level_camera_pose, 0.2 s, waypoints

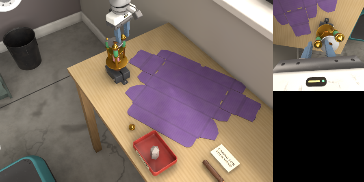R -60 726 852, 0 100 0, -65 1 -76, 36. Camera 926, -1 78 62, 100 1 0
R485681463500600500435501424036

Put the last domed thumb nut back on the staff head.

R485676462500600501442501418036
